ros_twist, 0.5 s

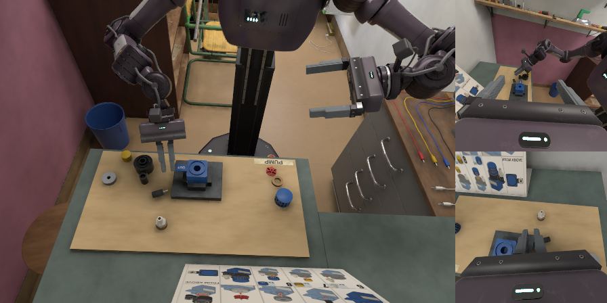R 523 -221 149, 64 18 -74, 28 -96 0, 12. L 446 96 394, -1 -96 -29, -99 -2 10, 110. Base. Camera 910 -61 783, -59 -1 -81, -10 99 6

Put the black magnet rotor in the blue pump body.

right_twist: {linear: {x: 0.006, y: -0.014, z: -0.024}, angular: {x: -0.25, y: 0.36, z: 1.05}}
right_gripper: {position: 0.042}
left_twist: {linear: {x: 0.001, y: 0.000, z: 0.000}, angular: {x: 0.00, y: 0.00, z: 0.00}}
left_gripper: {position: 0.110}
cmd_vel: {linear: {x: 0.000, y: 0.000}, angular: {z: 0.000}}
